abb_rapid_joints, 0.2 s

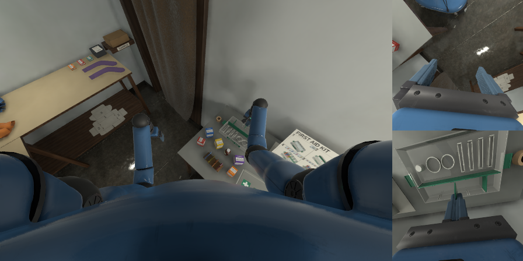R joints 19 24 67 -2 -89 27, 562 -388 130, 3 -5 -100, 72 70 -1, 2. L joints 5 0 112 0 -110 -5, 435 246 196, 4 1 -100, 0 100 1, 94. Torso joints 831. Base. Camera 95 -2 938, 47 -1 -88, -3 -100 0
T_ROB_R: MoveAbsJ [18.8,24.4,67.4,-2.0,-89.3,26.8], vmax, fine, tool0;
T_ROB_R: g_MoveTo 1.9;
T_ROB_L: MoveAbsJ [4.8,0.4,111.9,-0.3,-110.0,-4.9], vmax, fine, tool0;
T_ROB_L: g_MoveTo 94.0;
Set_torso [831.3];
Set_base [0.0,0.0,0.0];

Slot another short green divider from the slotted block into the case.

T_ROB_R: MoveAbsJ [16.6,30.5,54.9,-1.1,-83.2,28.9], vmax, fine, tool0;
T_ROB_R: g_MoveTo 0.2;
T_ROB_L: MoveAbsJ [4.8,0.3,112.0,-0.3,-110.1,-4.9], vmax, fine, tool0;
Set_base [0.0,0.1,0.0];
